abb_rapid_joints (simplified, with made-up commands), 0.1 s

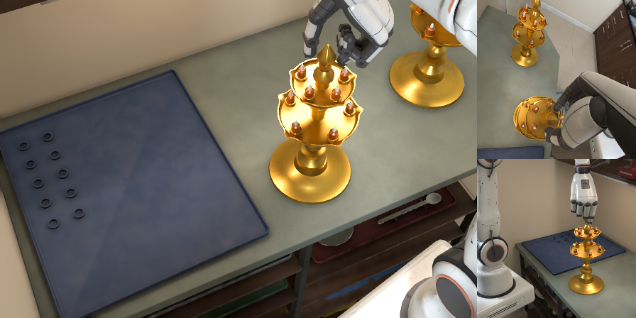R joints 6 -1 101 -49 107 87, 500 -90 364, 20 28 -94, -55 -76 -35, 24, tips 21 35 177, 22 99 178, 9 62 101, -14 58 93, -31 56 84. Torso joints 525. Base. Camera -40 506 1182, 46 -34 -82, -60 -80 -1
MoveAbsJ [6.2,-0.6,100.8,-48.6,107.0,86.9], v10, fine, tool0;
g_MoveTo 23.8;
Set_thumb [20.9,35.1,176.8];
Set_index [21.8,98.6,178.3];
Set_middle [8.7,61.7,101.4];
Set_ring [-14.1,57.7,92.5];
Set_little [-30.6,55.7,84.4];
Set_torso [525.3];
Set_base [0.0,0.0,0.0];

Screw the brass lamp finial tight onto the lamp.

MoveAbsJ [6.8,-3.9,104.3,-46.2,95.9,65.5], v150, fine, tool0;
g_MoveTo 23.5;
Set_thumb [21.0,34.9,176.8];
Set_index [21.7,98.1,178.2];
Set_middle [8.7,61.7,104.4];
Set_ring [-14.1,56.7,93.6];
Set_little [-29.8,55.2,84.8];
Set_base [-0.1,0.1,0.0];
